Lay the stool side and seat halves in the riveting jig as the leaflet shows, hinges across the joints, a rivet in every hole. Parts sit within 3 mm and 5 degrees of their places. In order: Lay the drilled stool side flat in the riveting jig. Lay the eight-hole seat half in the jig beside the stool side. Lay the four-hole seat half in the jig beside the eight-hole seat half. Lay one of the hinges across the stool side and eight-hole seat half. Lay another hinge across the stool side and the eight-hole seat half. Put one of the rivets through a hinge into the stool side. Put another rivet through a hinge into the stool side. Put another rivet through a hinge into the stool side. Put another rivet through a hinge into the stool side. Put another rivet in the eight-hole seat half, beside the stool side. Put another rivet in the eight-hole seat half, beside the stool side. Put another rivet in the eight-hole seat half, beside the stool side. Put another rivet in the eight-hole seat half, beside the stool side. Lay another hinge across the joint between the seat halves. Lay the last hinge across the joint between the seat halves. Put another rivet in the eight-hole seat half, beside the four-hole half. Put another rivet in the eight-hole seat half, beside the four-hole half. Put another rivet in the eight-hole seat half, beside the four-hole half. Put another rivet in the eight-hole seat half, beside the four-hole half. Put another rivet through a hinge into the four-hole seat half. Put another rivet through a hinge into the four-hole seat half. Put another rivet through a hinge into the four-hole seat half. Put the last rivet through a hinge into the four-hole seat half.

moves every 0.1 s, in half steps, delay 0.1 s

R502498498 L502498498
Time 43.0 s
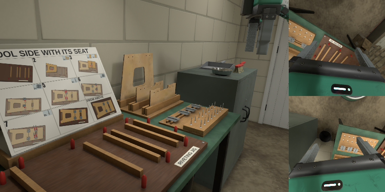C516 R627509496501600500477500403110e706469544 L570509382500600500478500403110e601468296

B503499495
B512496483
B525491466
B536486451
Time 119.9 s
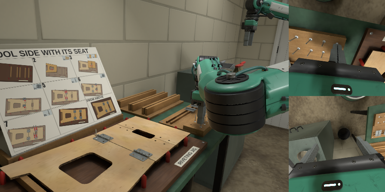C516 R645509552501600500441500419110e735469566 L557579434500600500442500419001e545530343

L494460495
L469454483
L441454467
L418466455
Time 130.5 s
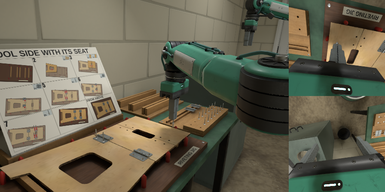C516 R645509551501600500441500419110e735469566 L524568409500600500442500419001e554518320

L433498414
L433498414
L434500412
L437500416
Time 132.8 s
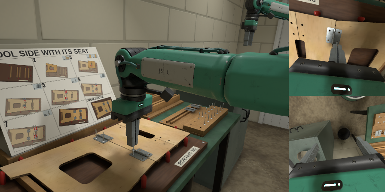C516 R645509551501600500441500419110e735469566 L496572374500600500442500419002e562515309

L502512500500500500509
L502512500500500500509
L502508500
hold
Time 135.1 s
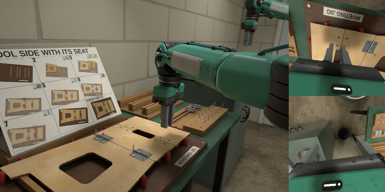C516 R645509551501600500441500419110e735469566 L525569404499600499442499419020e556518317

L577502577e470516548
L576502575
L575502577
L577504577
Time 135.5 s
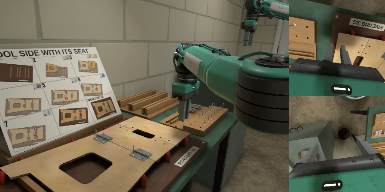C516 R645509552501600500441500419110e735469566 L541569420500600499442499419020e550522328

L577504577
L576502573
L572504571e475520582
L561514560
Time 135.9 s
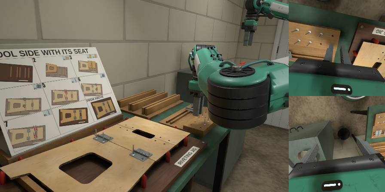C516 R645509552501600500441500419110e735469566 L556571436500600499442499419020e544527345

L548524546
L530534527
L513538511
L504532500
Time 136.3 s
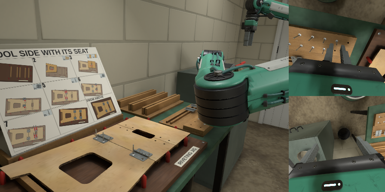C516 R645509552501600500442500419110e735469566 L563577443500600499442499419020e543532353

L502522498
L500510498
hold
hold
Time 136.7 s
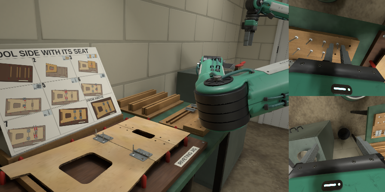C516 R645509552501600500441500419110e735469566 L563580443500600500442500419020e544533353

hold
hold
hold
L500498496
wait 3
L502500498500500500480
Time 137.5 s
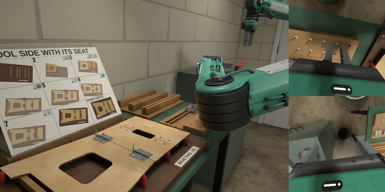C516 R645509552501600500441500419110e735469566 L563580443500600500442500419020e544533352

hold
hold
L500498498
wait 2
L500490498
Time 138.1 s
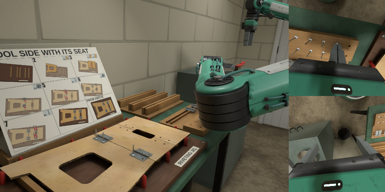C516 R645509552501600500441500419110e735469566 L563580442500600500442500419001e544533352

L500482498
L502470498
L499460494
L478452472
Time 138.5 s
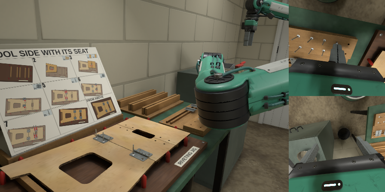C516 R645509552501600500441500419110e735469566 L563575442500600500442500419001e543531352

L457454446
L440468424
L435482416
L432494412e532468408
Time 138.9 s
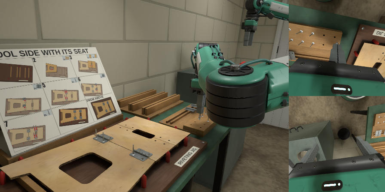C516 R645509552501600500441500419110e735469566 L551568429500600500442500419001e547525337

L429498413
L429500413
L431500414
L431500414
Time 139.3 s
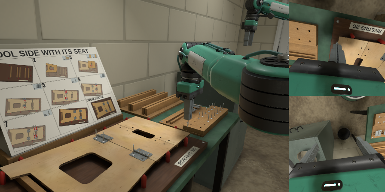C516 R645509552501600500441500419110e735469566 L536568411500600500442500419001e554519320

L431498414
L431498414
L433500416
L431500414
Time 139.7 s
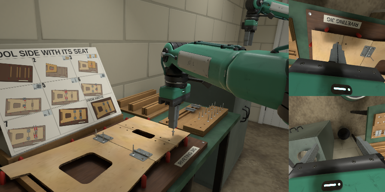C516 R645509551501600500441500419110e735469566 L521568393500600500442500419001e562514309

L431498416
L433498418
L438500424
L451500437
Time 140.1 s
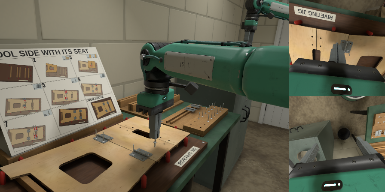C516 R645509551501600500441500419110e735469566 L507569376500600500442500419001e566512304

L466498453
L482496474
hold
hold
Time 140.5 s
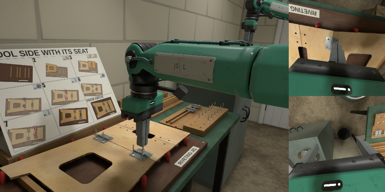C516 R645509551501600500441500419110e735469566 L502569369500600500442500419001e567511303

hold
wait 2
L502498502
hold
hold
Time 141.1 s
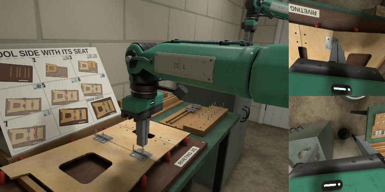C516 R645509551501600500441500419110e735469566 L502569369500600500442500419001e567511303

L504498500
hold
L502500500502500500509
L502506500
L502514498500500500509
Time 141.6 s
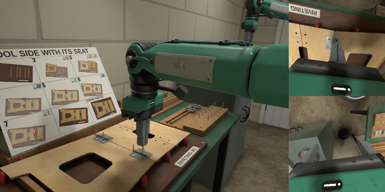C516 R645509551501600500441500419110e735469566 L502569370500600500442500419002e567511303

L502516500498500500509
L502514500500500500509
L502512500500500500509
L502510498500500500509
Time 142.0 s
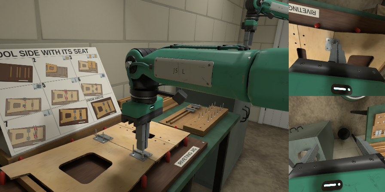C516 R645509551501600500441500419110e735469566 L502572370500600500442500419002e567512303

L502512500
L502512500500500502509
L502508500
hold
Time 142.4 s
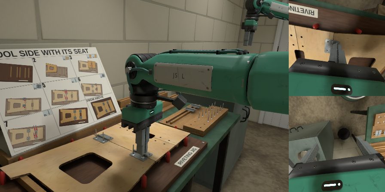C516 R645509551501600500441500419110e735469566 L502575370500600500442500419002e567512303

hold
hold
L502496498500500500514
hold
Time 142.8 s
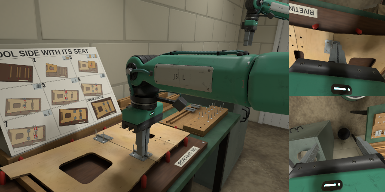C516 R645509551501600500441500419110e735469566 L502575370500600500442500419016e567512303

L502498500
hold
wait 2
L502476500
L506458505500500500504
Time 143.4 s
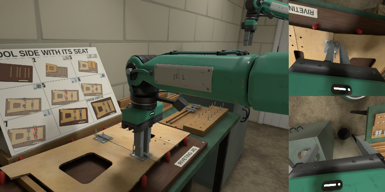C516 R645509551501600500441500419110e735469566 L502574370500600500442500419016e567512303

L523458530
L543472560e485500515
L553486579
L557494585
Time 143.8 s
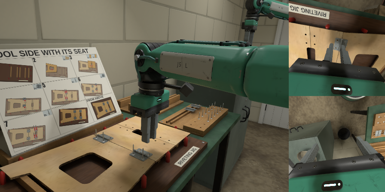C516 R645509551501600500441500419110e735469566 L509568380499600500442499419020e565512305

L560502588
L562502588
L562502588
L560500588e463518551
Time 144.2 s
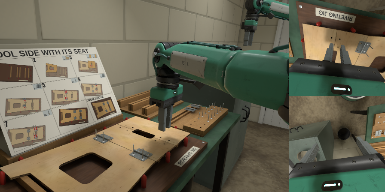C516 R645509551501600500441500419110e735469566 L522569398499600499442499419020e559516313

L560502588
L560502588
L561502586
L561500586
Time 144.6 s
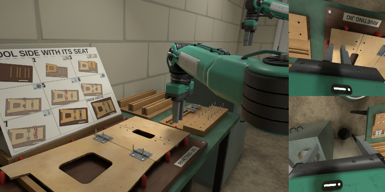C516 R645509552501600500441500419110e735469566 L534569417500600499442499419020e551521326

L559502586
L560502588e466520585
L559502588
L559502586
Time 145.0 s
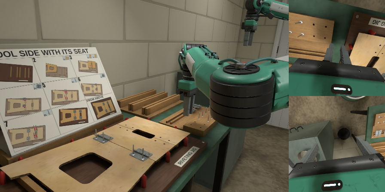C516 R645509552501600500441500419110e735469566 L546570435500600499442499419020e544526343

L559502586
L557504581
L548512569
L538524552
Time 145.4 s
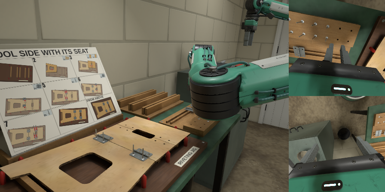C516 R645509552501600500441500419110e735469566 L558572453500600499442499419020e541530362

L521534530
L511538511
L504532500
L502520498
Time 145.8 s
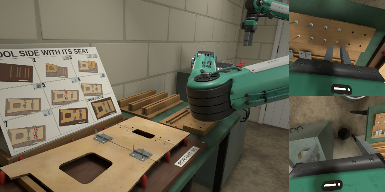C516 R645509552501600500442500419110e735469566 L561579457500600499442499419020e542535367

L500510498
hold
hold
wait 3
L500498496
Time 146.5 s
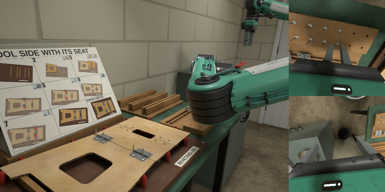C516 R645509552501600500441500419110e735469566 L561580457500600500442500419020e542535366

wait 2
L500500498
hold
L500498498500500500480
hold
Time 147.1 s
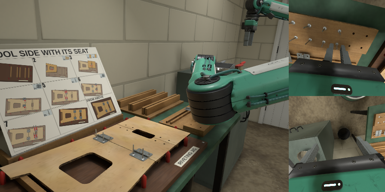C516 R645509552501600500441500419110e735469566 L561580456500600500442500419014e542535366

hold
hold
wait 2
L500492498e496488500
L502482498e496486502
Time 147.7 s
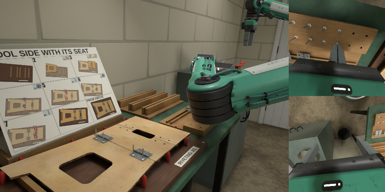C516 R645509552501600500441500419110e735469566 L561580456500600500442500419001e542534366

L502468498
L496460496
L470454479
L441454463
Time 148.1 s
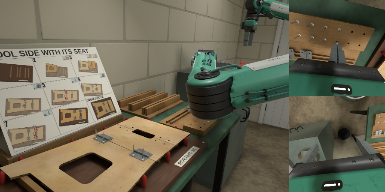C516 R645509552501600500441500419110e735469566 L560574456500600500442500419001e541531365

L420466449
L411482442
L407494440
L409498442
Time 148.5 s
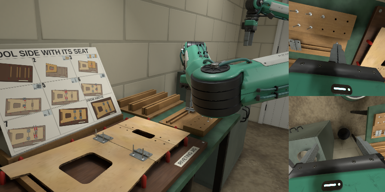C516 R645509552501600500441500419110e735469566 L543568446500600500442500419001e542526352

L409498442
L407498442e508480459
L407500440
L407500440
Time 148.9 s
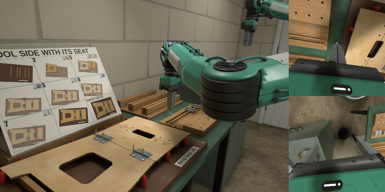C516 R645509552501600500441500419110e735469566 L523568433500600500442500419001e544523343

L407498442
L407498442
L407498442
L409500442
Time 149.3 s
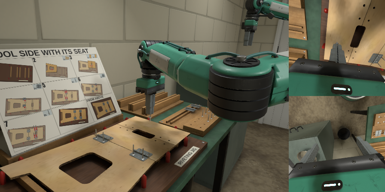C516 R645509552501600500441500419110e735469566 L503568421500600500442500419001e545521339

L409498442
L409498442
L412498446e492490517
L418500451e490488523
